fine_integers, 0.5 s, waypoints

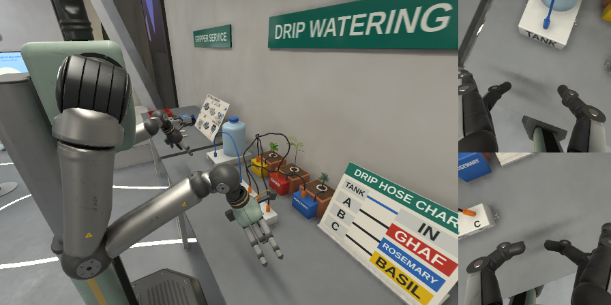R 399 -331 937, 43 -14 -89, -29 -96 0, 28, tips 0 -23 129, 23 103 129, 0 22 131, -23 101 131. L 347 324 942, 44 12 -89, 29 -96 1, 79, tips 0 49 145, 23 -100 131, 0 -47 146, -23 -100 131. Base. Camera 115 -714 1452, 38 80 -46, 90 -44 -3
39886,-33111,93731,29542,-4395,7040,2801,0,-2338,12878,2303,10263,12893,0,2233,13074,-2303,10074,13087,34720,32390,94166,-29644,-4450,-7251,7892,0,4921,14478,2303,-10033,13124,0,-4741,14613,-2303,-10042,13116,0,0,0

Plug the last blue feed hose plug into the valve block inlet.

39859,-33077,93770,29544,-4393,7034,2818,0,-2398,12880,2303,10254,12885,0,2224,13083,-2303,10374,12789,34579,32638,94048,-29644,-4408,-7150,7891,0,4925,14466,2303,-10345,12815,0,-4740,14619,-2303,-10404,12759,5,14,1
